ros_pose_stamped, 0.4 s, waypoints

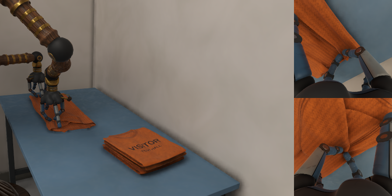R 416 -141 819, 1 3 -100, -99 17 0, 9, tips 0 -13 175, 140 0 163, 0 15 176, -143 0 160. L 516 310 826, 0 0 -100, -99 17 0, 5, tips 0 10 176, 146 0 157, 0 -15 177, -145 0 159. Base. Camera -290 -1683 1489, 66 69 -30, 74 -67 7
right_pose: {position: {x: 0.4155, y: -0.1408, z: 0.8187}, orientation: {x: -0.644, y: 0.765, z: 0.009, w: 0.013}}
right_gripper: {position: 0.0089}
right_thumb: {thumb_x: 0.0000, thumb_y: -0.0133, thumb_z: 0.1750}
right_index: {index_x: 0.1400, index_y: 0.0000, index_z: 0.1628}
right_middle: {middle_x: -0.0002, middle_y: 0.0152, middle_z: 0.1764}
right_ring: {ring_x: -0.1425, ring_y: 0.0000, ring_z: 0.1603}
left_pose: {position: {x: 0.5160, y: 0.3103, z: 0.8264}, orientation: {x: -0.644, y: 0.765, z: 0.000, w: 0.002}}
left_gripper: {position: 0.0053}
left_thumb: {thumb_x: 0.0000, thumb_y: 0.0099, thumb_z: 0.1756}
left_index: {index_x: 0.1456, index_y: 0.0000, index_z: 0.1573}
left_middle: {middle_x: 0.0001, middle_y: -0.0150, middle_z: 0.1767}
left_ring: {ring_x: -0.1446, ring_y: 0.0000, ring_z: 0.1590}
base: {forward: 0.0000, left: 0.0000, turn_left: 0.000}

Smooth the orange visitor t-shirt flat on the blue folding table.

right_pose: {position: {x: 0.4156, y: -0.1413, z: 0.8151}, orientation: {x: -0.644, y: 0.765, z: 0.010, w: 0.012}}
right_gripper: {position: 0.0176}
right_thumb: {thumb_x: 0.0000, thumb_y: -0.0182, thumb_z: 0.1785}
right_index: {index_x: 0.1440, index_y: 0.0000, index_z: 0.1594}
right_middle: {middle_x: -0.0001, middle_y: 0.0178, middle_z: 0.1779}
right_ring: {ring_x: -0.1427, ring_y: 0.0000, ring_z: 0.1601}
left_pose: {position: {x: 0.5161, y: 0.3102, z: 0.8263}, orientation: {x: -0.644, y: 0.765, z: 0.000, w: 0.002}}
left_gripper: {position: 0.0243}
left_thumb: {thumb_x: 0.0000, thumb_y: 0.0216, thumb_z: 0.1784}
left_index: {index_x: 0.1457, index_y: 0.0000, index_z: 0.1572}
left_middle: {middle_x: 0.0001, middle_y: -0.0220, middle_z: 0.1792}
left_ring: {ring_x: -0.1464, ring_y: 0.0000, ring_z: 0.1576}
